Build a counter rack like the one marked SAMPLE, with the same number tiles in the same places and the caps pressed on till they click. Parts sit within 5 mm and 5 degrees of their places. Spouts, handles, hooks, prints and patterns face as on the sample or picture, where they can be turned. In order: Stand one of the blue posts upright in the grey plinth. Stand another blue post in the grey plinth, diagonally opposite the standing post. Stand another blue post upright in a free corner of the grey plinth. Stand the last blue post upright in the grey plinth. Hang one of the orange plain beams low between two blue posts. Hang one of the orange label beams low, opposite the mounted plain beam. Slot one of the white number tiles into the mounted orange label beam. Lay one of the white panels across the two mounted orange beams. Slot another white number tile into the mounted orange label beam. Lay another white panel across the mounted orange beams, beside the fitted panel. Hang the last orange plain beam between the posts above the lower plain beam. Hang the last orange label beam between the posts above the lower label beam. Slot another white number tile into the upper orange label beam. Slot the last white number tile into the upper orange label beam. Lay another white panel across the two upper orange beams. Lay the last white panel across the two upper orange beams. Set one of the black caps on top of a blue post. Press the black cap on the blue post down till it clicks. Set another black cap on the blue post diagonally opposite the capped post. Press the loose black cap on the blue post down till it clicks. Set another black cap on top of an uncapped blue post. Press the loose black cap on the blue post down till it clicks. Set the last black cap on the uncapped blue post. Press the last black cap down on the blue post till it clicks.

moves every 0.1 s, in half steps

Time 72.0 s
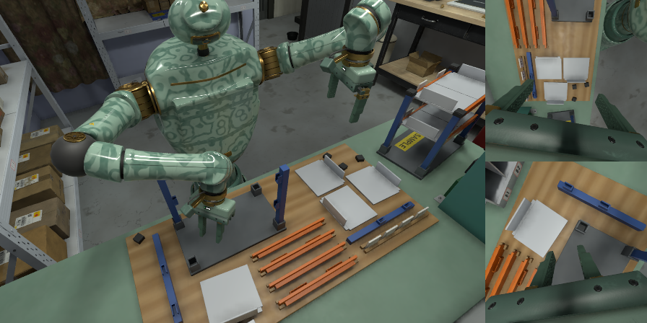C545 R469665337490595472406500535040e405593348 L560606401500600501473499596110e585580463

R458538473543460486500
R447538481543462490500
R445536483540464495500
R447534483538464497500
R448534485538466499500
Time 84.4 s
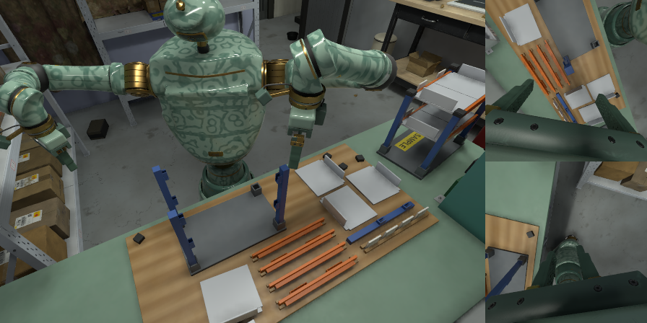C545 R365633379500600499418500557037e328594439 L526610364495600501520500598110e579584407

L569570507505472536500
L580580508503468540500
L582580508501466540460
L581580506497464541460
L581580504495466541460
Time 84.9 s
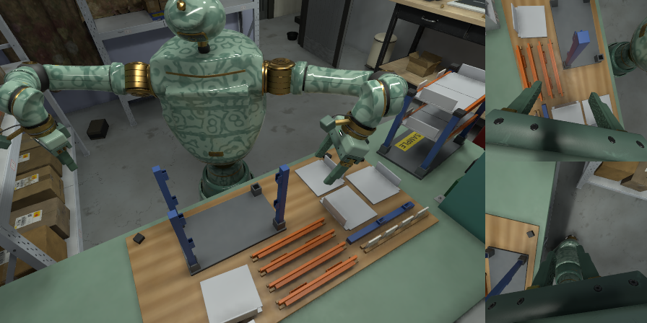C545 R366633379500600499418500557037e328594439 L546630365460592496490500600070e597605429

L583580503491466541465
L583578501489466540500
L585578499487466538500
L587578499485468536500
L589578501486472530500
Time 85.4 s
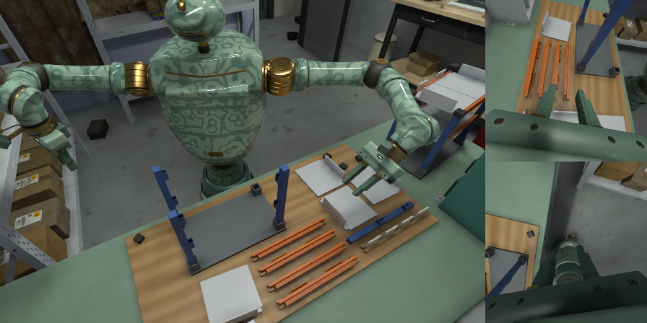C545 R366633379500600499418500557037e328594439 L568652366435571473461499592035e601608453

L591580502489480522500
L591582504493490511500
L589584505
L587584505
L581578506
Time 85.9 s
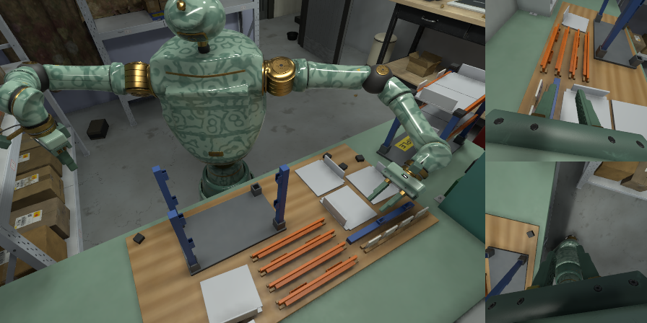C545 R366633379500600499418500557037e328594439 L593674368431562463453499588035e601612448

L561562504
L541542503
L518518500
L504504499
hold
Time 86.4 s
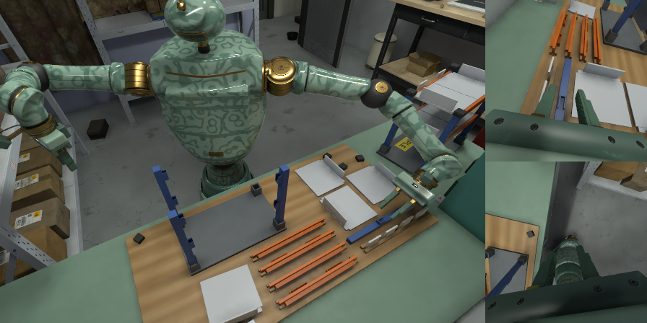C545 R366633379500600499418500557037e328594439 L603684369431563464453499588035e599618439

hold
hold
hold
L500500500500498500500
hold
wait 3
